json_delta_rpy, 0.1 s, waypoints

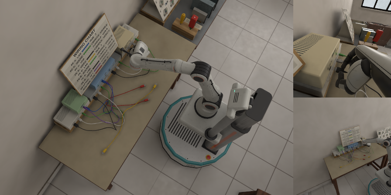R 708 -43 60, 44 -8 -89, -8 -100 5, 5, tips 26 47 155, 25 83 157, 9 65 89, -14 61 79, -31 59 72. Base. Camera 186 834 1973, 13 -31 -94, -85 -52 6

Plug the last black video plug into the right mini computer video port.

{"arm": {"position": {"x": 0.0, "y": 0.0, "z": -0.1}, "grip": 0.00, "thumb": {"thumb_x": 0.1, "thumb_y": 6.5, "thumb_z": -2.4}, "index": {"index_x": 1.2, "index_y": -7.0, "index_z": -3.3}, "middle": {"middle_x": 0.0, "middle_y": 0.0, "middle_z": -0.1}, "ring": {"ring_x": -0.7, "ring_y": -0.1, "ring_z": 0.1}, "little": {"little_x": 0.6, "little_y": 0.0, "little_z": -0.1}}, "base": {"forward": 0.1, "left": -0.7, "turn_left": 0.0}}
